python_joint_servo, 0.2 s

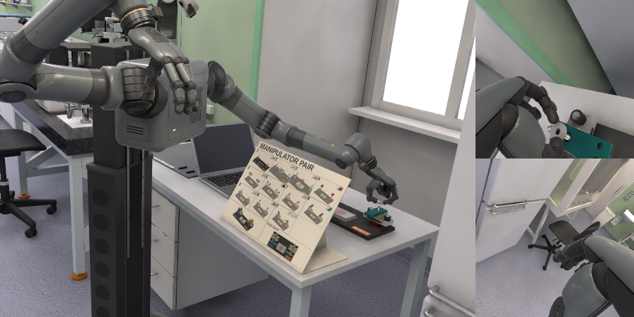R joints 109 142 -75 112 -73 88 -173, 339 -448 530, 0 1 -100, 98 -19 0, 96, tips 17 -13 122, 29 106 123, 6 107 125, -18 107 121. L joints 31 45 -32 78 24 -64 55, 682 377 97, -1 0 -100, -90 -44 1, 9, tips 18 -28 108, 25 -61 109, 6 -45 63, -14 -43 57. Torso joints 680. Base. Camera 821 -1219 715, -37 88 -31, 91 41 7
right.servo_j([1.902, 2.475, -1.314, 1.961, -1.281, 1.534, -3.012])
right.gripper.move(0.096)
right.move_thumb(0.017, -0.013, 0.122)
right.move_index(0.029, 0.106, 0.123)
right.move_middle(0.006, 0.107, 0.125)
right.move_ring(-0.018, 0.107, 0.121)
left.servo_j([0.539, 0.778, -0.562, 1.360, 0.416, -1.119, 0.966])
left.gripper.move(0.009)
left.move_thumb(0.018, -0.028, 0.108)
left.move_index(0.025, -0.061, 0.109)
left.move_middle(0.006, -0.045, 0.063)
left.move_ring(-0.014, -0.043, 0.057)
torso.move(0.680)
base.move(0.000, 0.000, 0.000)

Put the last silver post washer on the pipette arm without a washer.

right.move_index(0.029, 0.106, 0.124)
left.servo_j([0.532, 0.777, -0.557, 1.364, 0.412, -1.117, 0.978])
left.gripper.move(0.000)
left.move_thumb(0.019, -0.033, 0.105)
left.move_index(0.024, -0.055, 0.106)
left.move_ring(-0.013, -0.043, 0.057)
